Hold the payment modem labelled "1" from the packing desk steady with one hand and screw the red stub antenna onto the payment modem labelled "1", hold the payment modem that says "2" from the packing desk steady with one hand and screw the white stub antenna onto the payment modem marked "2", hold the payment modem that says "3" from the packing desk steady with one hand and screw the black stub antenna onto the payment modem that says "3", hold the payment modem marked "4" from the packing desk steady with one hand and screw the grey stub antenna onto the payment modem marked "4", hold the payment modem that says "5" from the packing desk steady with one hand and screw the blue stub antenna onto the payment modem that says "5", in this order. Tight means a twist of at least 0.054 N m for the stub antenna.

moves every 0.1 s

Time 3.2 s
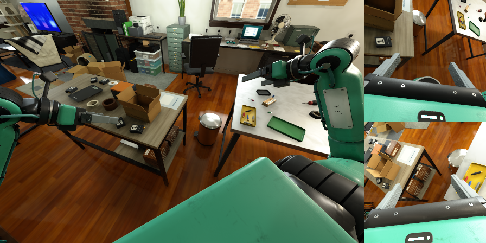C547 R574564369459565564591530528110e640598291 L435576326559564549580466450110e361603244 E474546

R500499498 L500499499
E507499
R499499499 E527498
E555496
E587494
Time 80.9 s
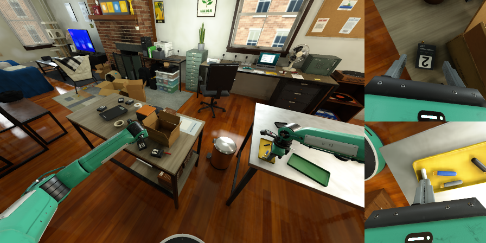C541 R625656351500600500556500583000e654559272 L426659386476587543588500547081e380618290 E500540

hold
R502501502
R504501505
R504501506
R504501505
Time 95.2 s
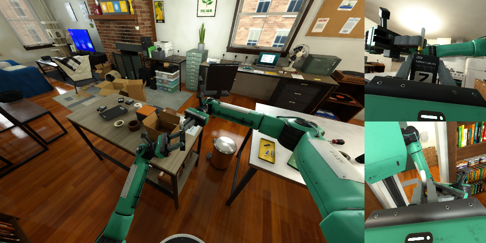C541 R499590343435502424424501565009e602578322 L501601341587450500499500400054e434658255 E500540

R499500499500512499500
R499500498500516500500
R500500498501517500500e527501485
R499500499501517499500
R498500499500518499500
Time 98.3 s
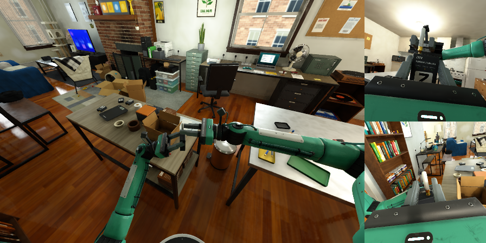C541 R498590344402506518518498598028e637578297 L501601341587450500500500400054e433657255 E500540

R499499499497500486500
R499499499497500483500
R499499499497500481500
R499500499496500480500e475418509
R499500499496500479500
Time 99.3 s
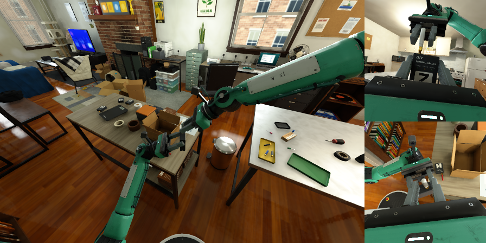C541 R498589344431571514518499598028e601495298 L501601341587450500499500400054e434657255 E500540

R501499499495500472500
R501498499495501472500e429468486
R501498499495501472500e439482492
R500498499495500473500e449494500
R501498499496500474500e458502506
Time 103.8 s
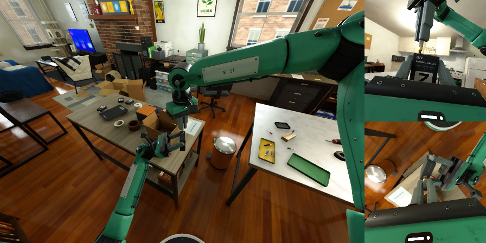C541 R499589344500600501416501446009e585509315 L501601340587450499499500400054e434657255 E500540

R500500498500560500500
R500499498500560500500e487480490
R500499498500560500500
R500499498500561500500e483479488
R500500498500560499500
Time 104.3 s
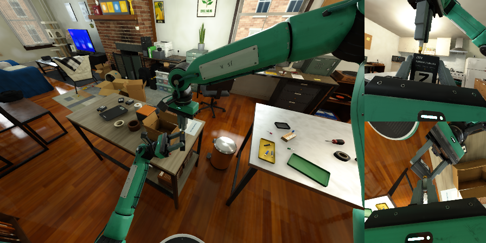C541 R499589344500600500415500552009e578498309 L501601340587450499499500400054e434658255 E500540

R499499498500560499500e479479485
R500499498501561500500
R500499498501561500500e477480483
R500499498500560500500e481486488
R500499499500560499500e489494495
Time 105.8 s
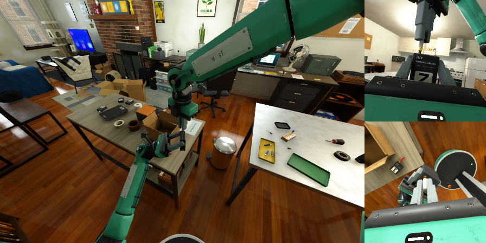C541 R499589344500600501572500431009e565485298 L501601341587450500500500400054e434657255 E500540

R500499499500561500500
R501499499500560500500
R500498498500558500500
R500498498500540500500
R501499498500517500500
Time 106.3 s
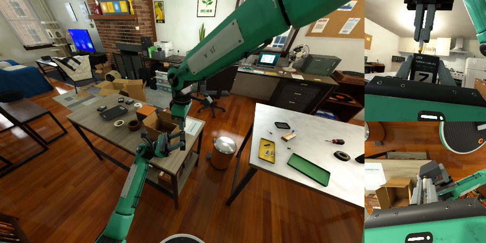C541 R499589344500600501469501405009e556480292 L501600341587450499499500400054e434657255 E500540

hold
R502499499
R501499499500499500507 L500499499
hold
R500499498500498500500
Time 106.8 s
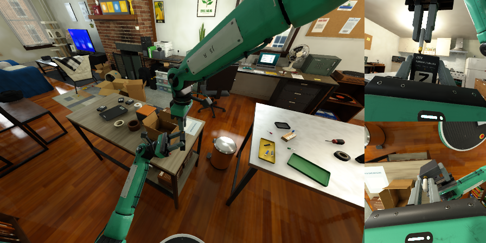C541 R499589344500600501466501406016e555480291 L501601341587450500500500400054e434657255 E500540

R500499498499480500500
R501499499499457499500
R501500499500443500500e538524530
R501500499500440500500
R501500500500440500500
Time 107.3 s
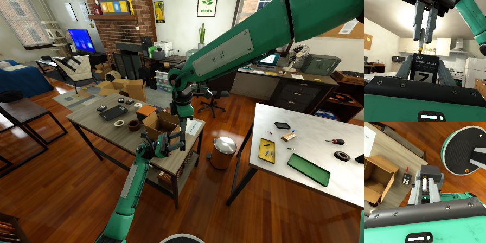C541 R499589344500600500540500408016e568488301 L501601341587450500500500400054e434657255 E500540

R500499499500441500500
R499499498499441500500
R500499498499440500500
R500500499500440500500
R500500499500441500500
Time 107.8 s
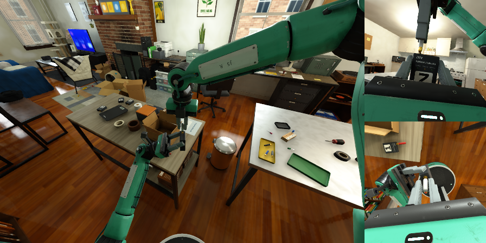C541 R499589344500600500599500484016e580500310 L501601341587450500500500400054e434658255 E500540

R500499498499441500500
R500499498499440500500e511522512
R500500499500440501500
R500500499500440500500
R501499499499441500500e506520510
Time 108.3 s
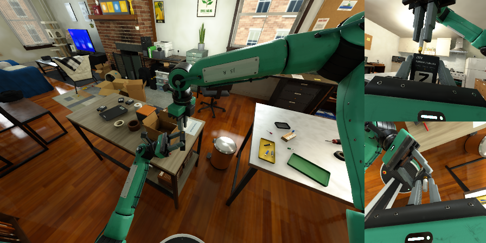C541 R499589344500600500550500587016e586512317 L501601341587450500500500400054e434658255 E500540

R500499499499440500500
R499499499500440500500
R500500498500440500500e504519508
R500500498499441500500
R500499499499441500500e502516506
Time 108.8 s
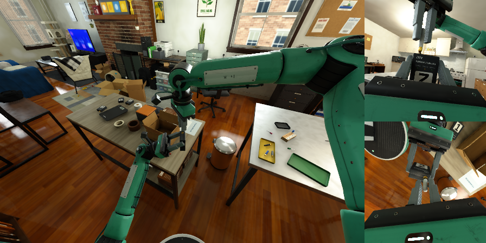C541 R499589344500600500454500589016e589521321 L501601341587450500500500400054e434657255 E500540

R500499499499440500500
R500499499500440500500
R500500499500441500500e501514505
R500500499500441499500
R500499498500440499500
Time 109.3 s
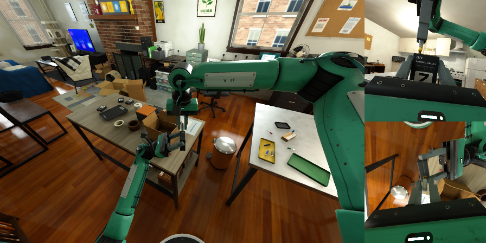C541 R499589344501600500401501488016e590529323 L501601341587450500500500400054e434657255 E500540

R500499499499440500500e501513504
R500499499499440500500
R500499499500442500500
R500500499500461500500
R500499499500484499500
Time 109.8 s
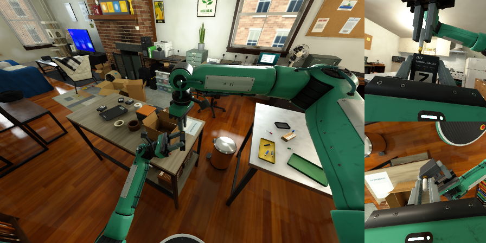C541 R499589344500600500456500410016e590535325 L501601340587450500500500400054e434658255 E500540

hold
R500499498500500500500
R500500498500500500497
hold
R500499499500500500497
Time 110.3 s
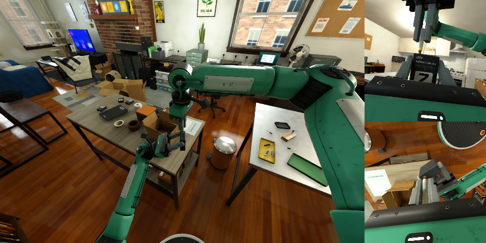C541 R499589344501600500459501409013e590535325 L501601340587450500500500400054e434657255 E500540

hold
R500499499500500500497
hold
R500499499500502500500
R500499499500520500500e499495499
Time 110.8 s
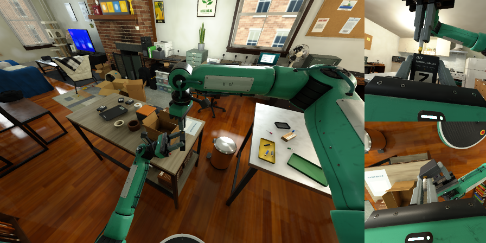C541 R499589344501600500458501409009e590535325 L501601341586450500500500400054e434658255 E500540

R500499499501544500500
R500499498501557500500
R500499498501560500500e499488497
R500499499501560501500
R500499499501560501500e498486496
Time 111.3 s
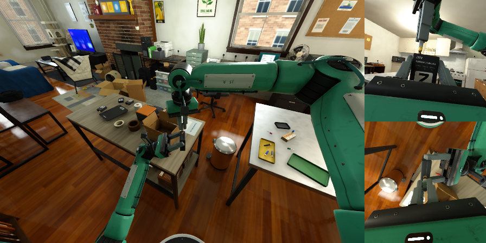C541 R499589344501600500404501472009e590529323 L501601340586450499500500400054e434657255 E500540

R500500498500560500500
R500499498500561500500
R500499499501560500500e497486495
R500499499501560500500
R500499498501560500500e495484494
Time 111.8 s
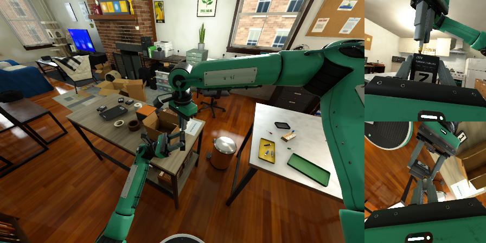C541 R499589344501600500442500581009e589521321 L501601341586449500500500400054e434658255 E500540

R500499498500561500500 L500499499500500501500
R500499498500561500500e494483494
R499499499501560500500
R500499498501560500500
R500499498500560500500e491482492
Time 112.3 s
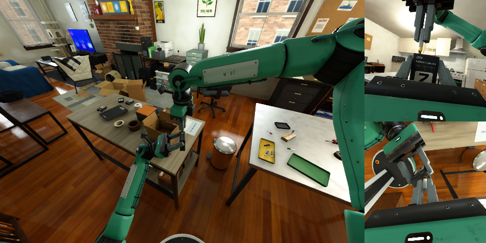C541 R499590344500600500548500588009e586512317 L501601341586450500500500400054e434658255 E500540

R500499499500561500500
R500499499500561499500
R500499498500560500500e487480489
R500499499500560500500
R500498498500560500500
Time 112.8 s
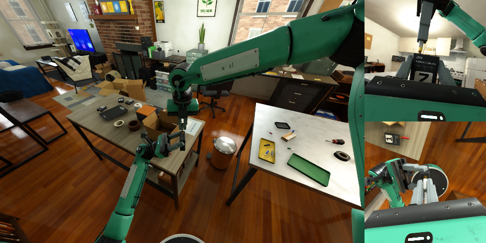C541 R499589344500600500600500495009e580501311 L501601341587450500500500400054e434657255 E500540

R500498499500560499500
R500499499500560499500e479478485
R500499499501560500500
R500498498501561500500
R501498498500561499500
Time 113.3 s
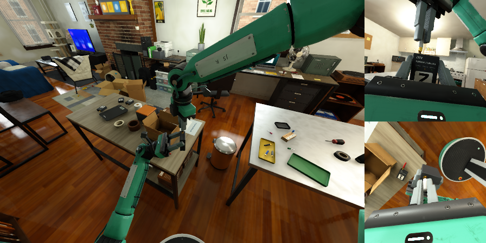C541 R499589344500600501539501408009e570489302 L501601341587450499499500400054e434657255 E500540

R501499499500560499500
R501499499500558499500
R500498499500540499500
R500498498500517499500
hold
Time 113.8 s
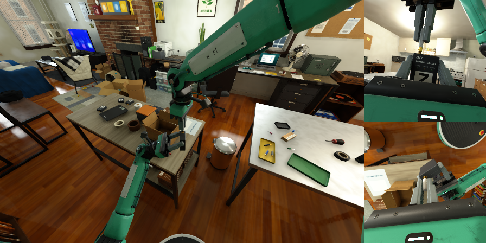C541 R499589344501600500460501409009e559482295 L501601341587450500500500400054e434657255 E500540

R502499499
R501499499500499500507
hold
hold
hold
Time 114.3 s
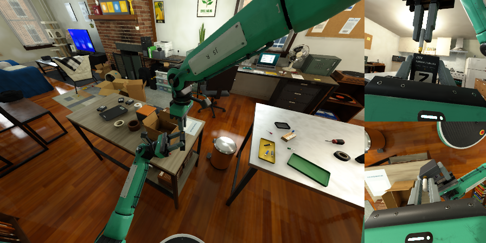C541 R499589344501600501460501408016e559482294 L501601341587450500500500400054e434657255 E500540

R501499499500498500500
R501499498500480500500
R500499498500456500500
R501500499499443500500
R501500500499440500500
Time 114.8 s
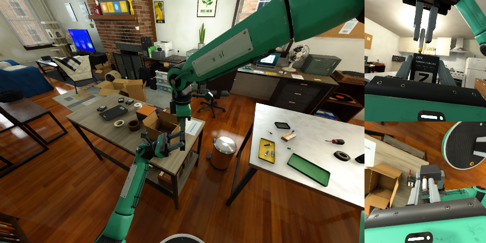C541 R499589344501600500523500403016e566486300 L501601341587450500500500400054e434657255 E500540

R501500499500440500500
R500499499500440500500
R500499498500440500500
R500499499500440500500e517523517
R500500499499440500500
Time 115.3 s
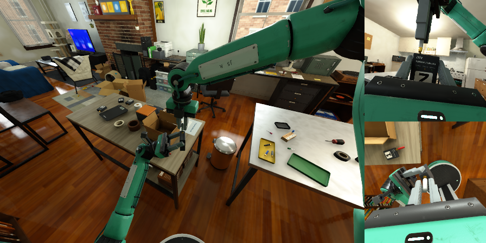C541 R499589344500600501595500468016e578498309 L501601341587450500500500400054e434657255 E500540

R500500499499440500500
R500500499499440500500e512522512
R500499499500440501500
R499499498500440501500
R500499498499440500500e507521511
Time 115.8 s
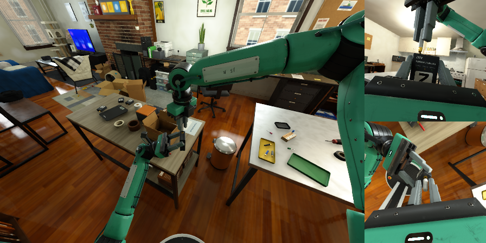C541 R499589344500600500562500578016e585510316 L501601341587450500500500400054e434657255 E500540

R500500499499439499500
R500500499500439500500
R500499498500440500500e505519508
R500499499499440500500
R500499499499440500500e503517507
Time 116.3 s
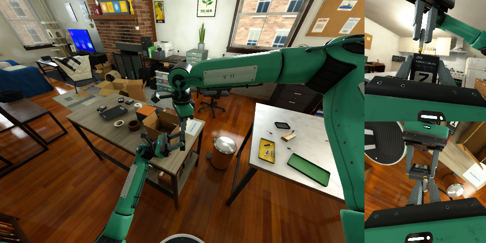C541 R499589344501600500456501590016e588520320 L501601341587450500500500400054e434657255 E500540

R500500499499440500500
R500499498500439500500e502514505
R500500499500439500500
R500499499499440500500
R500499499499440499500e501515505
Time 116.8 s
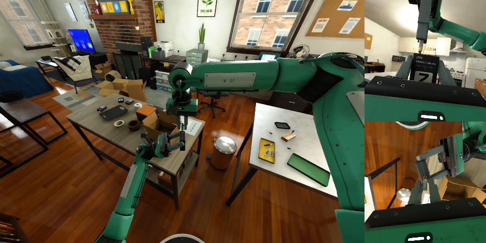C541 R499589344500600500400500500016e590528323 L501601341587450500500500400054e434657255 E500540

R500499499500439500500
R500499499500440500500e501513504
R500500498499440499500
R500499499500441499500e500510503
R500500499500460500500
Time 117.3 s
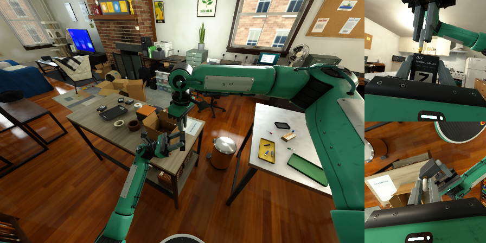C541 R499589344501600501453501412016e590535325 L501601341587450500500500400054e434657255 E500540

R500499499500484500500
R500499498500497500500
hold
R500499499500500500497
hold
